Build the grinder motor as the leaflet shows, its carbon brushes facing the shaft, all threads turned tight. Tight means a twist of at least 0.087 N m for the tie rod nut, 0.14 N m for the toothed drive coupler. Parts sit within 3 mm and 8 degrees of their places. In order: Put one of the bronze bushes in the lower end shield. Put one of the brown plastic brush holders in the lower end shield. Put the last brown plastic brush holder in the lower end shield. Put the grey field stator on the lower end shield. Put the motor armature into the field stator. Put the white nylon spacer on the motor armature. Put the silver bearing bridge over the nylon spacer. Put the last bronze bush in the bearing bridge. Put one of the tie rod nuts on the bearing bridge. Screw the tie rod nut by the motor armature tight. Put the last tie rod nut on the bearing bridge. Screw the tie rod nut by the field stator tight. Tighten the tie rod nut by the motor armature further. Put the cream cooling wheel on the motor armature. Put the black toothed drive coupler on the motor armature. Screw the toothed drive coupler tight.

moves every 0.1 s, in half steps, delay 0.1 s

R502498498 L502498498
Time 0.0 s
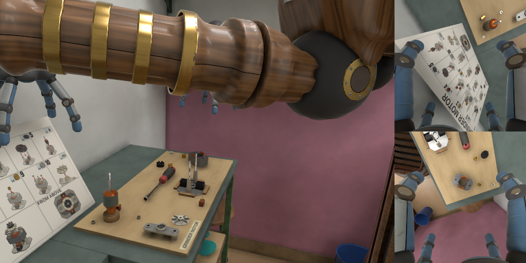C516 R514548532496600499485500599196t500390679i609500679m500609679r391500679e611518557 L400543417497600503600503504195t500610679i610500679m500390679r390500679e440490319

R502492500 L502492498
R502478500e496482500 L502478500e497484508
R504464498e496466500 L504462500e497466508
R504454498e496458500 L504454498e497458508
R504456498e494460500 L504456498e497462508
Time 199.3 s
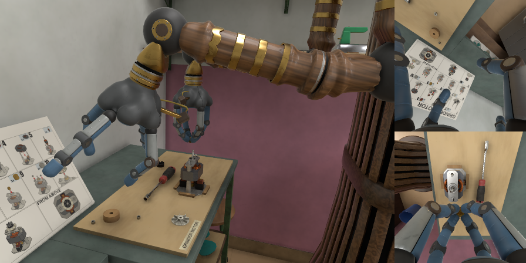C516 R499568479500600500452500588012t500484678i516500679m500516678r484500679e602503495 L457552385458591502583540461080t500557679i643500660m500458675r354500658e590501375

R509504448 Lt500487498m500512488
R506504468 Lt500488494m500511493
R505502488 Lt500489491m500511497
Lt500490488m500511499
Lt500488490m500505500
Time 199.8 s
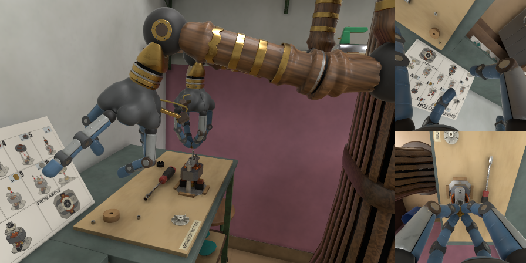C516 R500569471500600500452500588012t500484678i516500679m500516678r484500679e602503494 L457552385458591502583540461042t500537669i643500660m500475663r354500658e590501375

Lt500490494m500505500
Lt500493498
Lt500495500
Rm501487493 Lt500496500
R502498502 Lt500495500
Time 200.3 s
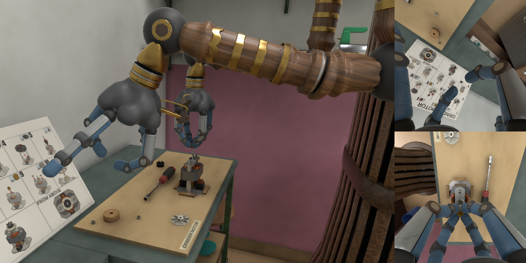C516 R500569471500600500452500588012t500484678i516500679m500516678r484500679e602503494 L457552385458591502583540461026t500525663i643500660m500480663r354500658e590501375

Lt500498499m500502499
Lt500497498i500500499m500505497r503500503
Lt500499499i503500497m500501499r499500500
Lt500497499i502500498m500503498r502500502
R504502500 Lt500496498i499500500m500505497r505500504
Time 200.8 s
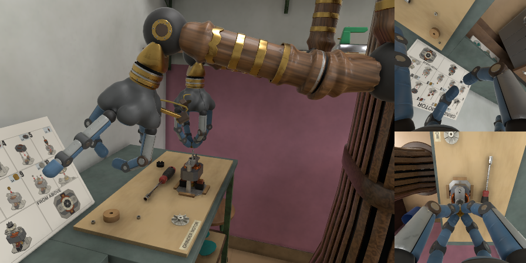C516 R500569471500600500452500588012t500484678i516500679m500516678r484500679e602503494 L457552385458591502583540461019t500521662i641500662m500483661r355500659e590501375

R506504500500502500500 Lt500496498i495500504m500506497r509500507
R506506500 Lt500501501i506500495m500497502r496500497
R502506502 Lt500502503i511500490m500494504r495500496
R502506502 Li510500491
R502506500 Lr495500496
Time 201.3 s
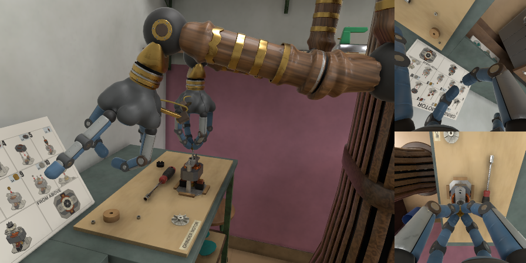C516 R500570472500600500453500588012t500484678i516500679m500516678r484500679e602503494 L457552385458591502583540461019t500520663i643500661m500482662r359500662e590501375

R502506500 Li503500497r495500496
R502506500
Li503500497
Li503500497
Li503500497
Li503500497
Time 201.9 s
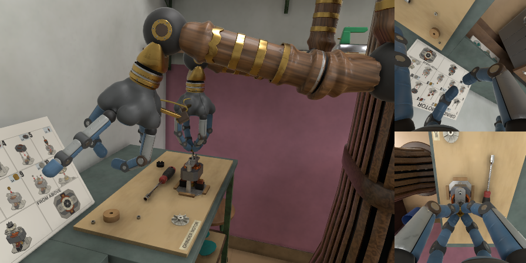C516 R500572471500600500452500588012t500484678i516500679m500516678r484500679e602503494 L457552385458591502583540461019t500520663i640500663m500481663r354500658e590501375

R502500500 Li503500497
R502508500 Li506500494
R502514500 Li507500494
R502512502
R502508502 Li505500496
R504506500 Li502500498
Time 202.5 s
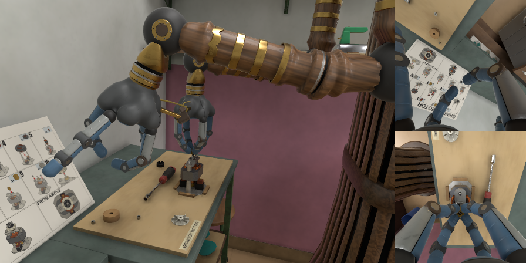C516 R500575472500600500452500588012t500484678i516500679m500516678r484500679e602503494 L457552385458591502583540461019t500520663i645500659m500481663r354500657e590501375

R504508500 Li501500499
R502520500
R502528500
R502518500t500508496m499487493
hold
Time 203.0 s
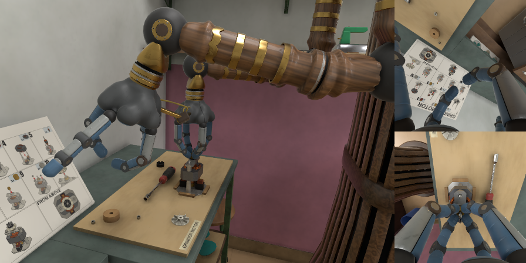C516 R500579472500600500453500588012t500484678i516500678m500516678r484500679e602503494 L457552385458591502583540461019t500520663i646500658m500481663r354500657e590501375

hold
hold
Ri487500493m500488494r514500492 L480514529501500488500
Rt500503498i494500497m500495497r507500497 L458532557500500474500
Rt500499500i501500500m500500499r499500500 L445548569498500472500
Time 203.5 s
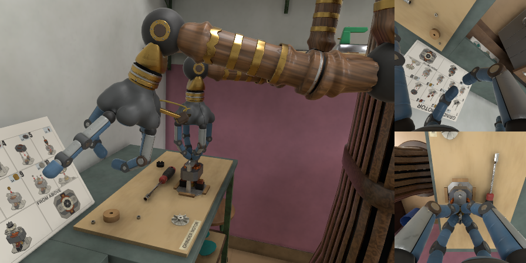C516 R501579472500600500453500588012t500484678i516500679m499516679r484500679e602503494 L454555389463593503585535461019t500520663i646500658m500481663r354500657e579503377

R500500500t500499500m500501500 L448560567498500474500
R502488500t500498500i501500500m500501500r499500500 L454568565500500476500
R506476500t500498500i502500500m500502500r498500500 L458572561499500480500
R506466500500496500500t500498500i502500500m500502500 L462578554499500482500
R504462504502490502500 L467584548499500484500
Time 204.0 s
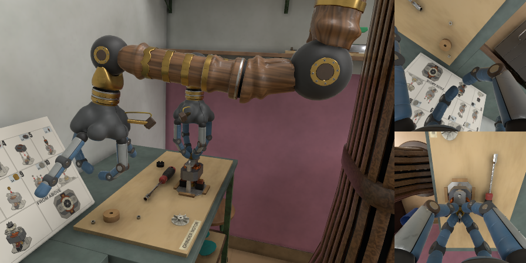C516 R500576472500600500452500588018t500481678i518500679m499519679r481500679e603503494 L441574406486599500591513461019t500520663i646500658m500481663r354500657e550501383

R503464516504478502500t500499500i502500500m500502500r498500500 L471590540501500486500
R506470530506468504500t500499500 L476594533501500488500
R507474543506466504500t500499500 L485586521501500490500
R509476551506464504500i501500500m501501500e517500517 L493570510502500494500
R508478555506464504500 L502540502502500498500
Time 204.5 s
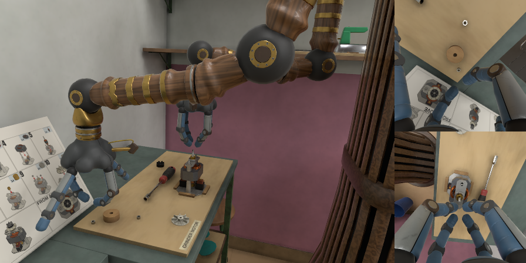C516 R501568479496600503432495573022t500479678i521500679m499521679r479500679e607503497 L434599415499600499592500461019t500520663i646500658m500481663r354500657e529495389

R510480559508464505500
R512482563508464505500
R510482563508464503500
R508484565510464503500
R508484567510464503500
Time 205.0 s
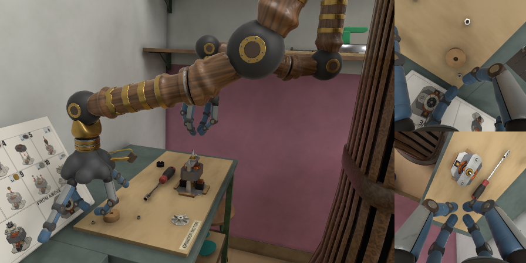C516 R503562496491599507411488544022t500479678i521500679m500521679r479500679e614503501 L435602415500600500592500461019t500520663i646500658m500481663r354500657e529495389

R510484569510464503500
R510486569510464503500
R510486569510466503500
R512486569512466503500
R510486569512464503500 L502498500
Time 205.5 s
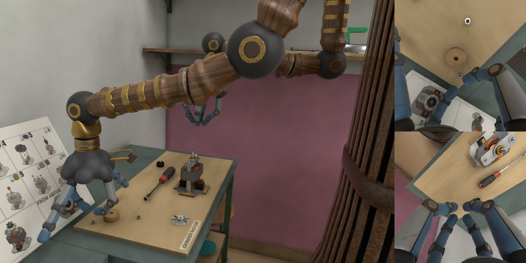C516 R505558517485598512402484507022t500479678i521500679m500521679r479500679e620502504 L434602415499600500592500461019t500520663i646500658m500481663r354500657e529495389

R510488569512464501500e513496519
R512490569512466501500
R510488567512466501500
R510488569514466501500
R510490567514466501500
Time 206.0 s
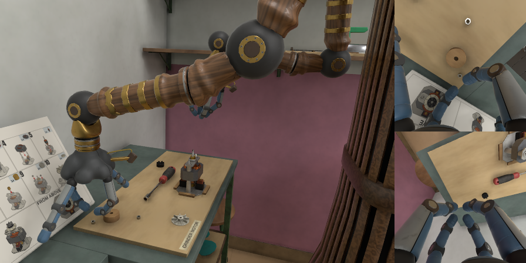C516 R507555534480597516404484476022t500479678i521500679m500521679r479500679e625501508 L434602416499600500592500461019t500520663i646500658m500481663r354500657e529495389

R510490565514466501500
R510490565514466499500
R510492565514466499500
R508492563514466499500
R508492559516466499500e513494523
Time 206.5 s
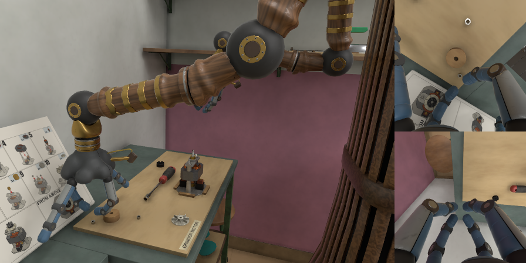C516 R509553552475595520418490444022t500479678i521500679m500521679r479500679e627499512 L434602416499600500592500461019t500520663i646500658m500481663r354500657e529495389

R508494557516466499500
R509496553516466499500
R509496547516466499500
R508498537516466499500
R506502526516470499500
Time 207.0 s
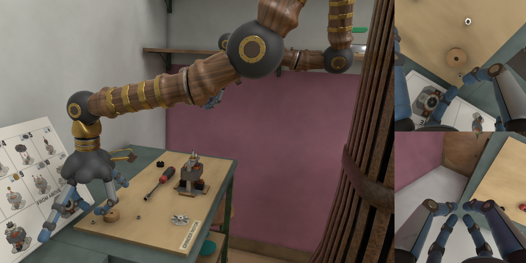C516 R511552567469592524441501420022t500479678i521500679m500521679r479500679e632497519 L434602416499600500592500461019t500520663i646500658m500481663r354500657e529495389

R505502512510482499500
R502498500504494500500
hold
hold
hold
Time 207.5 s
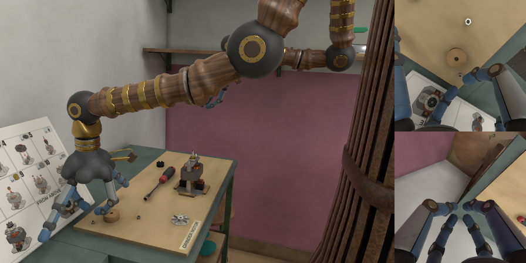C516 R511553570467591526450507414022t500479678i521500679m500521679r479500679e634496521 L434602416499600500592500461019t500520663i646500658m500481663r354500657e529495389

hold
R502498496
L500498496
R502498496
hold
hold
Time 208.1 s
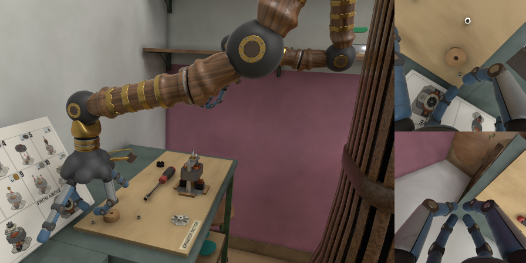C516 R511553570467591526450507414022t500479678i521500679m500521679r479500679e634496521 L434602415499600500592500461019t500520663i646500658m500481663r354500657e529495389

hold
L504514500
L506530502500502500500
L504534500
L502530498
L502524498
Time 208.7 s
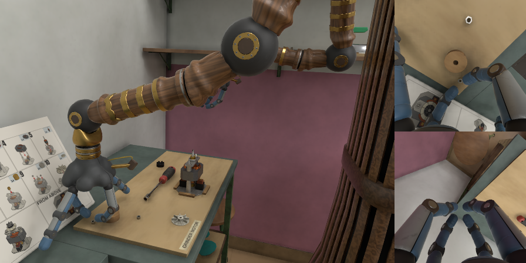C516 R511553570467591526450507414022t500479678i521500679m500521679r479500679e634496521 L435610416500600500592500460019t500520663i646500658m500481663r354500657e525493390

L502514498
L502506498
L502504498
Lm500499500
hold
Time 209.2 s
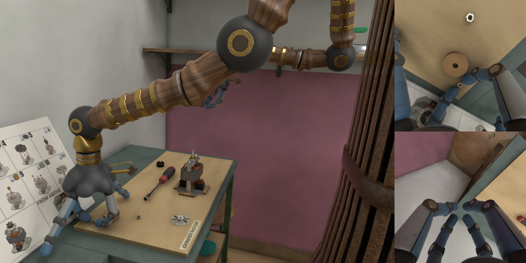C516 R511553570467591526450507414022t500479678i521500679m500521679r479500679e634496521 L434611416499600500592500461019t500520663i646500658m500481663r354500657e524492390

hold
L502498498t500495500m500504500
L502496498
L502496498t500495500m500505500
Lt500495500m500505500
Lt500495500m500505500
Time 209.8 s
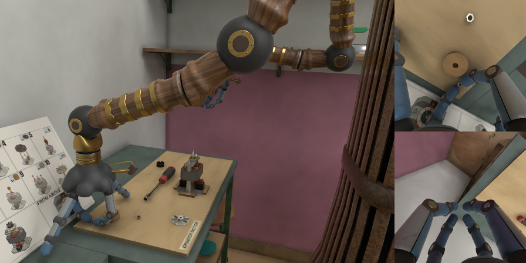C516 R511553570467591526450507414022t500479678i521500679m500521679r479500679e634496521 L434611416500600500592500461006t500512663i646500658m500486663r354500657e524493390

Lt500495500m500505500
L502498498t500499499i499500501m500502498r501500501
Lt500498497i495500504m500505495r506500505
Lm500504496
Lt500499500i499500500m500501500r501500500
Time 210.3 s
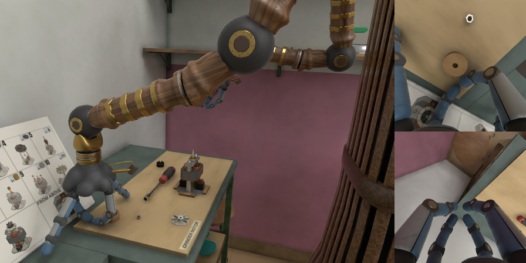C516 R511553570467591526450507414022t500479678i521500679m500521679r479500679e634496521 L435611416500600500592500461004t500511662i642500661m500488662r358500661e525493390

Lt500500501i504500496m500499502r496500496
Lt500501501i504500497m500498502r495500496
Lt500502501i503500498m500497502r497500498
Lt500503501m500496501
Lt500507500m500493500
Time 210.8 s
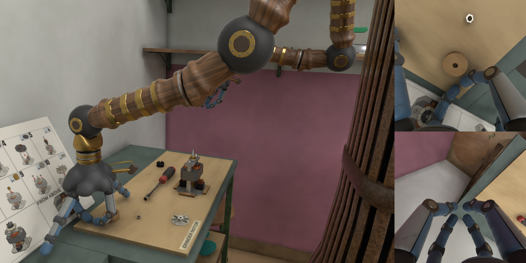C516 R511553570467591526450507414022t500479678i521500679m500521679r479500679e634496521 L435611416500600500592500461009t500513664i646500658m500485664r354500657e525493390

Lt500507499m500493499
Lm500496499
Lm500499500
L502496498
L502480498m500501500
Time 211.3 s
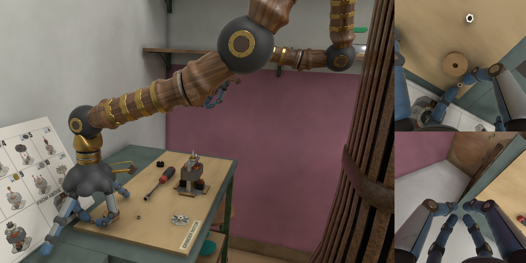C516 R511553570467591526450507414022t500479678i521500679m500521679r479500679e634496521 L435611416500600500592500461021t500520663i646500658m500479663r354500658e525493390

L502464498t500499500
L502458498
L502462498
L502476498
hold
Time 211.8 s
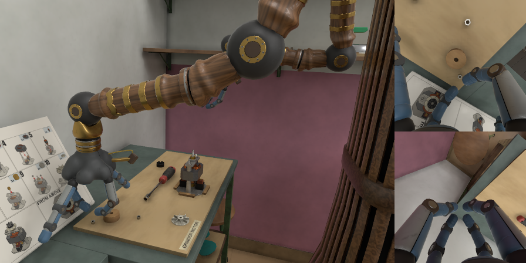C516 R511553570467591526450507414022t500479678i521500679m500521679r479500679e634496521 L435602416499600500592501460020t500519663i646500658m500480663r354500658e530495389

hold
hold
L500514498
L502530498
L502534498
